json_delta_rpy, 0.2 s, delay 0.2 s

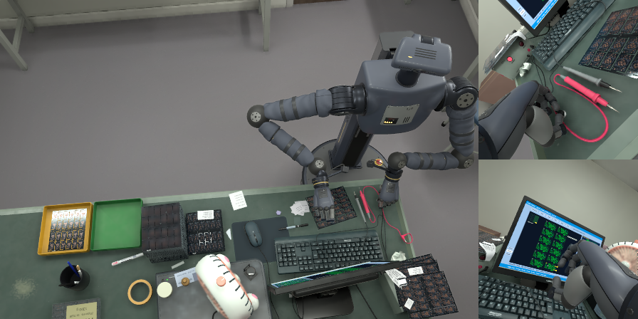R 471 -280 948, 68 20 -71, 73 -15 66, 10, tips 18 29 106, 18 64 108, 6 44 74, -10 40 66, -21 39 59. L 334 -20 767, 0 0 -100, -97 23 0, 0, tips 17 -36 107, 18 -58 108, 6 -43 74, -10 -40 66, -22 -39 60. Base. Camera 954 -620 2531, -44 0 -90, 5 100 -3

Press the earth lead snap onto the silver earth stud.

{"left": {"position": {"x": 0.1, "y": 0.3, "z": -0.4}, "thumb": {"thumb_x": 0.5, "thumb_y": -3.5, "thumb_z": -1.8}, "index": {"index_x": 0.2, "index_y": 0.0, "index_z": -1.4}, "middle": {"middle_x": 0.1, "middle_y": 0.1, "middle_z": -1.1}}}
